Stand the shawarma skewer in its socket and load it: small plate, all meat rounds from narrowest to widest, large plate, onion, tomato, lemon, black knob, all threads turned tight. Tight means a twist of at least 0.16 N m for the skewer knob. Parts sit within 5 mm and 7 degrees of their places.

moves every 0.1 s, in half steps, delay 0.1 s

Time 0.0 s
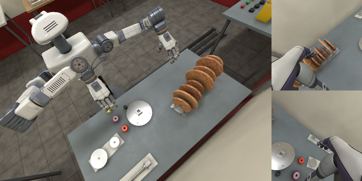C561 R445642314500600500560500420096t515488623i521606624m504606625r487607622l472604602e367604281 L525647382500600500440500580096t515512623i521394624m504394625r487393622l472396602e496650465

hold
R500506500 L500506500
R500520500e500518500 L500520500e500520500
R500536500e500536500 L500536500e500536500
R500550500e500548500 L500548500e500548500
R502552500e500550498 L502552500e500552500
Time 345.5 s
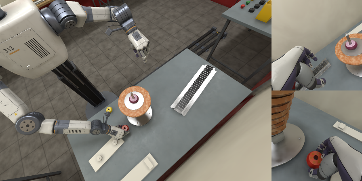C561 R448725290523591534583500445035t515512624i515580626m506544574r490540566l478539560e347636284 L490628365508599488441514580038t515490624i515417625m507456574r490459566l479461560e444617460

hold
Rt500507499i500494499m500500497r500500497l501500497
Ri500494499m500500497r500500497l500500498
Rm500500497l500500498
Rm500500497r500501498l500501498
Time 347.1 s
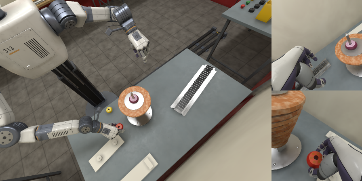C561 R444697288520593530585499447033t515514624i515579625m506544566r490541559l478541553e337626267 L490628365508599488441514580038t515490624i515417625m507456574r490459566l479461560e444617460

R510368533491490506500
R520370541491490506500
R529376545493492505500
R540380551497494504500
R552384556500496502500
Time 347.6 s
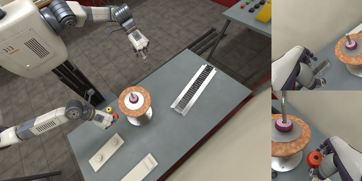C561 R446663296513597523589499454033t515514624i515578625m506544566r490541559l478541553e343609260 L490628365508599488441514580038t515490624i515417625m507456574r490459566l479461560e444617460

R561394562502496500500
R571404564506498499500
R578420565511502496500
R583436564516504493500e572460548
R571466551516506491500e553460538
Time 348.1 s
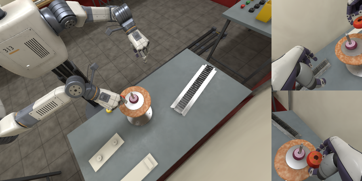C561 R463637312513596526590500456033t515514624i515578625m506544566r490541559l478541553e362596267 L490628365508599488441514580038t515490624i515417625m507456574r490459566l479461560e444617460

R552494533516506491500e532476525
R527506516512504492500e512492511
Re504500503
hold
hold
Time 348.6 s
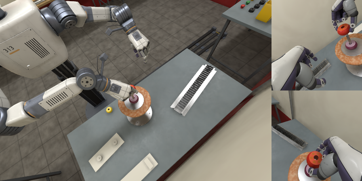C561 R475633320520591536588500452033t515514624i515578625m506544566r490541559l478541553e370591273 L490628365508599488441514580038t515490624i515417625m507456574r490459566l479461560e444617460

hold
R498502502498500498500
R495504505499500496500
R495508505499500496500
R497510504
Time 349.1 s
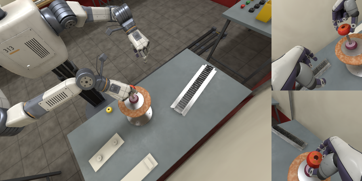C561 R474634320521591536588498452033t515514624i515578625m506544566r490541559l478541553e370591273 L490628365508599488441514580038t515490624i515417625m507456574r490459566l479461560e444617460

R500512500
R500512500
R500512500
R500512500
R498512498
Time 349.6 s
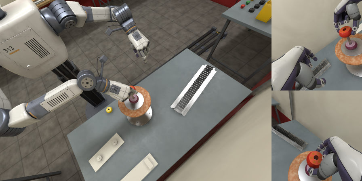C561 R474636321522591536588497452033t515514624i515578625m506544566r490541559l478541553e369593273 L490628365508599488441514580038t515490624i515417625m507456574r490459566l479461560e444617460

R498512500
R500512500
R500510500
R500508500
hold
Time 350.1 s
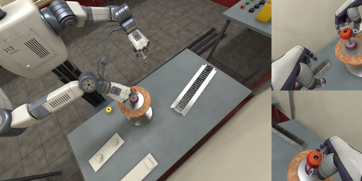C561 R474640321522591535588497452033t515514624i515579625m506544566r490541559l478541553e369595273 L490628365508599488441514580038t515490624i515417625m507456574r490459566l479461560e444617460

hold
hold
R500516500
R500534500
R500550500
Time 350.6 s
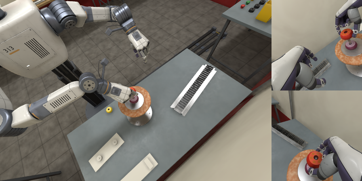C561 R474641321522591535588497452033t515514624i515579625m506544566r490541559l478541553e369596273 L490628365508599488441514580038t515490624i515417625m507456574r490459566l479461560e444617460

R500550500
R500546500
R500532500
R500518500 L500500500
hold
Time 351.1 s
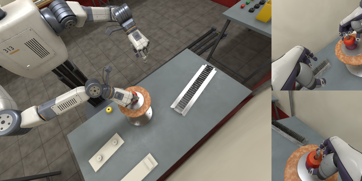C561 R474653321522591536588497452033t515514624i515579625m506544566r490541559l478541553e369602275 L490628365508599488441514580038t515490624i515417625m507456574r490459566l479461560e444617460

hold
hold
Rt500503500i500497500
Rt501500500i500499500
Rt500498500i500502500
Rt500496500i500504500
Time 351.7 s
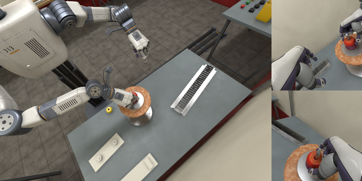C561 R474653321522591535588497452034t515513624i514579625m506544566r490541559l478541553e369602275 L490628365508599488441514580038t515490624i515417625m507456574r490459566l479461560e444617460

Rt500490500i500510500m500500502r500500502l500500501
Rt500492500m500500505r500499504l500499504
Rt500495500m500500506r500499504
Rt500499500m500500505r500499504l500500502
R495494493m500500503r500500502l500500502
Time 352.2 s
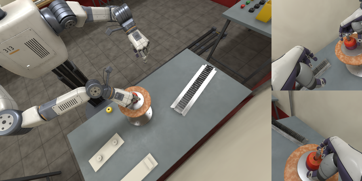C561 R474653321522591535588497452048t515504624i514589625m506544571r490540563l478540557e369602275 L490628365508599488441514580038t515490624i515417625m507456574r490459566l479461560e444617460

R488482481m500500502r500500502
R479468465r500500502
R471456451
R453450439498502500500l501499501
R429452428492506498500
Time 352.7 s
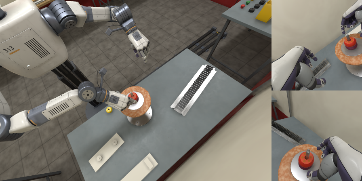C561 R469646313522591535588497452048t515504624i514590625m506544574r490540566l478540559e364598270 L490628365508599488441514580038t515490624i515417625m507456574r490459566l479461560e444617460

R406460421488510500500
R394468419486510499500
R390476420485510501500
R386480421485512503500
R386482421485512503500
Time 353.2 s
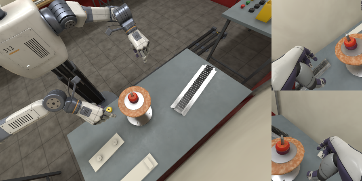C561 R444637292526594522583490445048t515504624i514590625m506544574r490540566l479539559e341591254 L490628365508599488441514580038t515490624i515417625m507456574r490459566l479461560e444617460

R386484421485512505500
R386484421484512507500
R386482419484512509500
R390482420483510511500
R392482420481510514500
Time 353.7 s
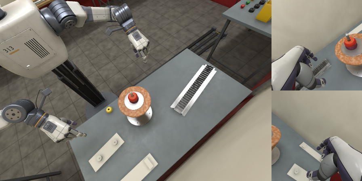C561 R414632272523597506577486438048t515504624i514590625m506544574r490540566l479539559e312585247 L490628365508599488441514580038t515490624i515417625m507456574r490459566l479461560e444617460

R404482429481510514500
R424484441483510515500
R451488461487506514500
R477494481
hold
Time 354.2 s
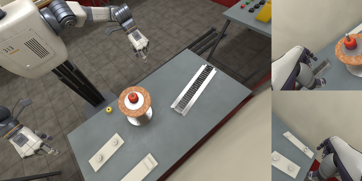C561 R394628257512599491575485435048t515504624i514590625m506544574r490540566l479539559e291578249 L489628365508599488441514580038t515490624i515417625m507456574r490459566l479461560e444617460

hold
R502500500500502500500
hold
hold
B500501500
B500507500
